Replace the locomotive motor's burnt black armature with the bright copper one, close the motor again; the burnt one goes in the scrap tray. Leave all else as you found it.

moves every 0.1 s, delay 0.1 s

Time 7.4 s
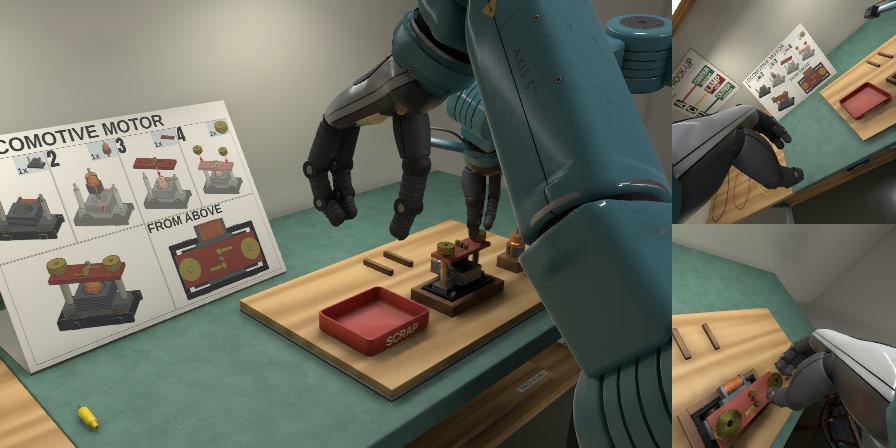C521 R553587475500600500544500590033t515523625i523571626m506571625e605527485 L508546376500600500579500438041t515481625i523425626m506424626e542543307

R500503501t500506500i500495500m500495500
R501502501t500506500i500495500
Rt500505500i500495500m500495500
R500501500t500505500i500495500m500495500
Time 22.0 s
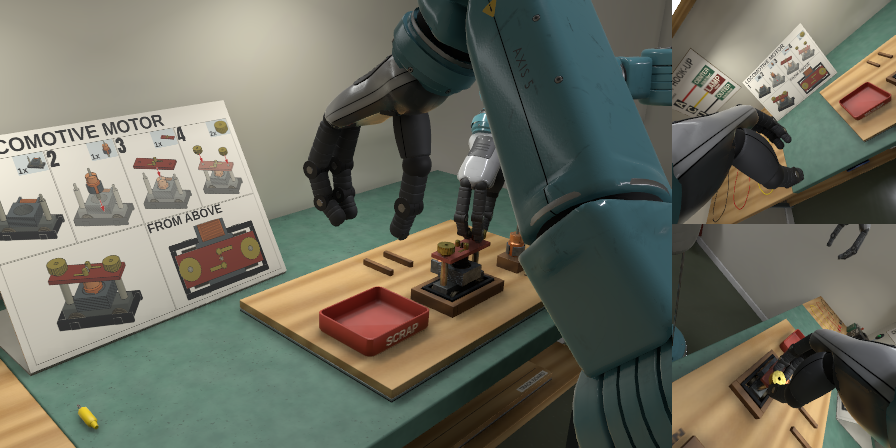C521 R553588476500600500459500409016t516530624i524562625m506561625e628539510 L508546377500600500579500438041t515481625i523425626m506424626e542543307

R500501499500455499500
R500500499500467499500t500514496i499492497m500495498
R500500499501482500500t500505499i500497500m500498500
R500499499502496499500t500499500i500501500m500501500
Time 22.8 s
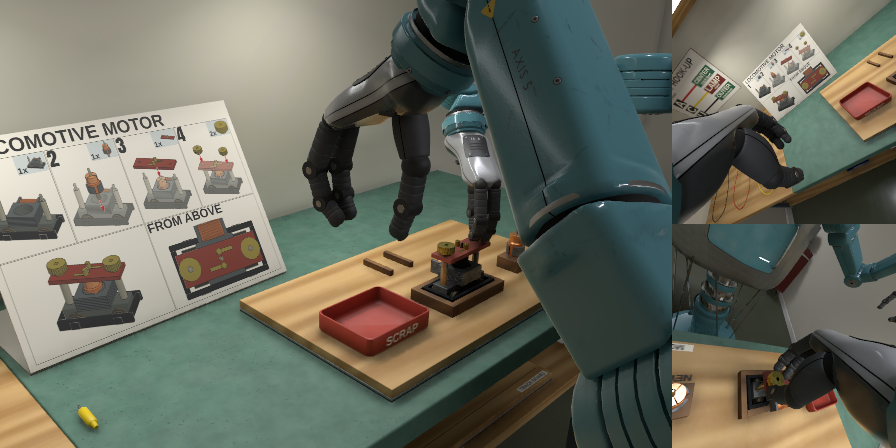C521 R553588475500600500500500400021t516527624i524564626m506563625e619538503 L508546376500600500579500438041t515481625i523425626m506424626e542543307

R501499500500552500500t499495500i500506500m500506500
R500499499500549500500t499497500m501505501e532488521
R500499499499546501500
R501500500499542501500
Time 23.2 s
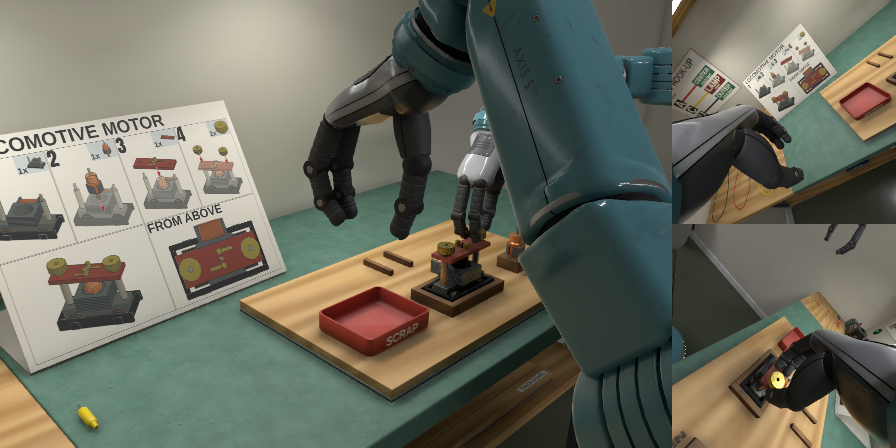C521 R553587476501600501433502426032t516523624i524571626m506569625e635536516 L508546377500600500579500438041t515481625i523425626m506424626e542543307

R501500500499541501500m500501500
R500500500499542500500e501497500
R499500500500543500500
R499500500500545500500
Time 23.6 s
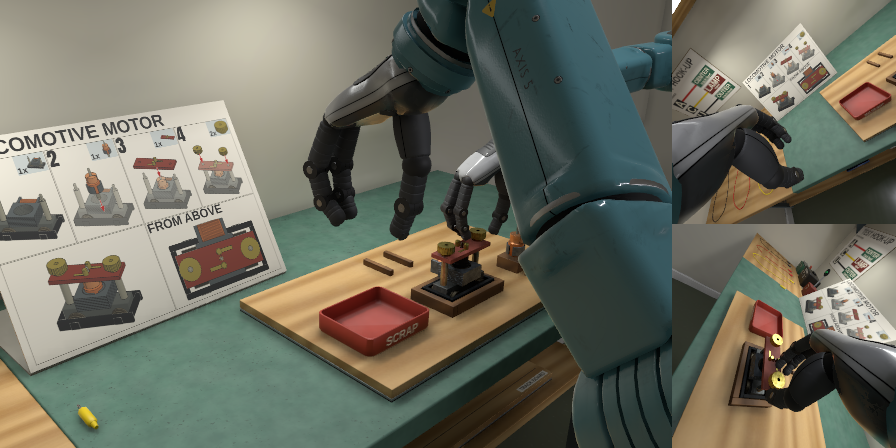C521 R554587476501600500402501480033t516523624i524571626m506571626e639532518 L508546377500600500579500438041t515481625i523425626m506424626e542543307

R499500500500550500500
R499500500500555500500e466504479
R499500500501557500500
R500500500501558500500
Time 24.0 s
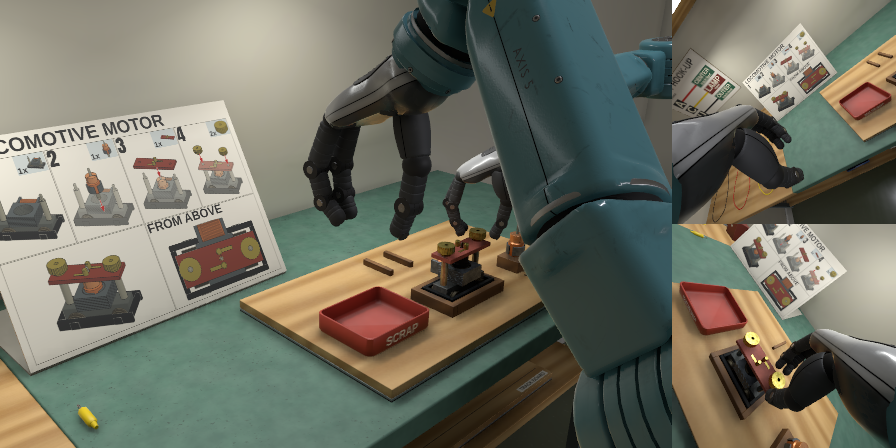C521 R553587476500600499419501559033t515523624i524571626m506571626e626535509 L508546377500600500579500438041t515481625i523425626m506424626e542543307

R500500500501558499500e460499464
R501501499500557498500e462480462
R501500500501557499500e466472460
R500498500501557500500e472487461
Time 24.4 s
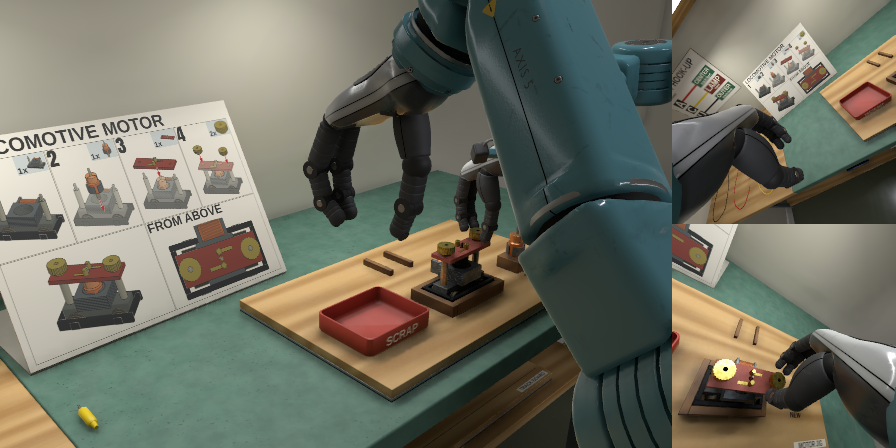C521 R553588475500600499481501598033t515523624i524571626m506571626e614532498 L508546377500600500579500438041t515481625i523425626m506424626e542543307

R500499500501557500500e476500462
R500502500500553499500t500504500i500495500m500495500e481499464
R500502500500542500500t500505500i500494500m500494500e485495471
R500500499500529500500t500505500i500494500m500494500
